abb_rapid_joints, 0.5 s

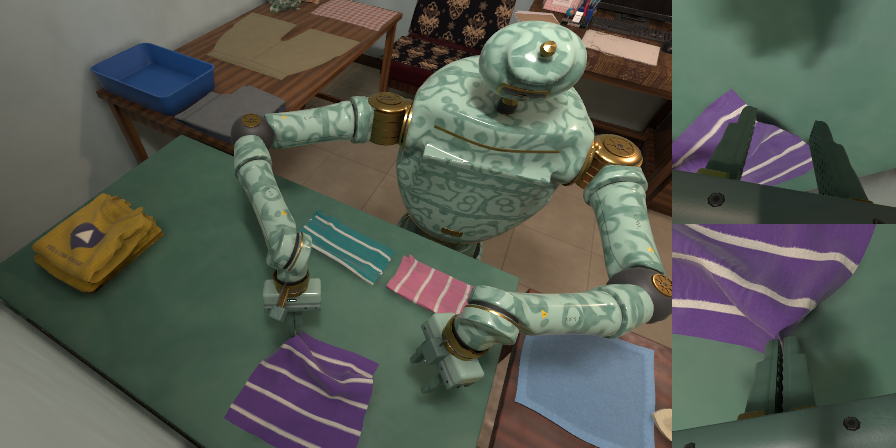R joints 113 61 -105 104 -117 75 5, 587 -302 804, 27 12 -95, 34 -94 -2, 2. L joints 102 9 -79 77 108 -97 36, 616 -38 861, 18 -25 -95, 86 51 3, 44. Torso joints 167. Base. Camera 879 -147 1541, -62 -17 -77, -30 95 3
T_ROB_R: MoveAbsJ [113.1,60.6,-104.8,104.4,-117.2,75.1,4.6], vmax, fine, tool0;
T_ROB_R: g_MoveTo 2.2;
T_ROB_L: MoveAbsJ [101.7,9.4,-78.5,76.9,108.3,-97.5,36.2], vmax, fine, tool0;
T_ROB_L: g_MoveTo 43.8;
Set_torso [167.1];
Set_base [0.0,0.0,0.0];

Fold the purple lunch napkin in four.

T_ROB_R: MoveAbsJ [113.1,59.3,-105.3,103.9,-117.6,75.9,3.7], vmax, fine, tool0;
T_ROB_R: g_MoveTo 4.6;
T_ROB_L: MoveAbsJ [101.9,-8.3,-81.9,54.7,110.5,-101.0,36.2], vmax, fine, tool0;
Set_base [0.2,0.2,0.0];
